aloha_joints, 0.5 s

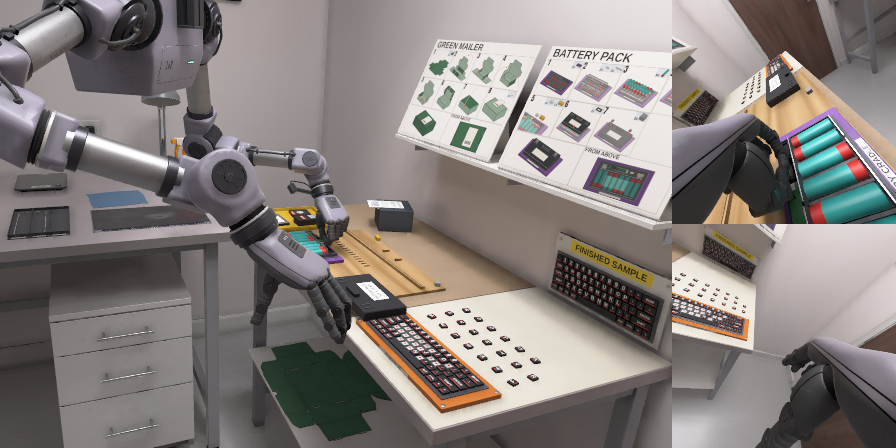R joints -31 73 116 36 -39 42, 420 -478 215, 0 0 -100, 100 0 0, 96, tips 15 -12 123, 26 105 124, 5 106 125, -16 106 122, -40 102 103. L joints -11 22 101 51 -65 -53, 379 304 33, 0 -1 -100, -63 78 -1, 0, tips 15 -41 106, 21 -48 108, 5 -45 63, -12 -42 57, -28 -39 51. Torso joints 635. Base. Camera 517 -1169 593, -7 95 -32, 99 10 6
[-0.184, 0.381, 1.762, 0.886, -1.141, -0.933, 0.00, 0.015, -0.041, 0.106, 0.021, -0.048, 0.108, 0.005, -0.045, 0.063, -0.012, -0.042, 0.057, -0.028, -0.039, 0.051, -0.536, 1.273, 2.027, 0.620, -0.673, 0.742, 1.00, 0.015, -0.012, 0.123, 0.026, 0.105, 0.124, 0.005, 0.106, 0.125, -0.016, 0.106, 0.122, -0.040, 0.102, 0.103, 0.635, 0.000, 0.000, 0.000]

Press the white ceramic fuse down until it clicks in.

[-0.189, 0.388, 1.765, 0.892, -1.139, -0.931, 0.00, 0.016, -0.048, 0.104, 0.020, -0.043, 0.105, 0.005, -0.044, 0.064, -0.012, -0.043, 0.056, -0.028, -0.040, 0.051, -0.540, 1.278, 2.027, 0.618, -0.670, 0.747, 1.00, 0.015, -0.012, 0.123, 0.026, 0.105, 0.124, 0.005, 0.106, 0.125, -0.016, 0.106, 0.122, -0.040, 0.102, 0.103, 0.636, 0.000, 0.000, 0.000]
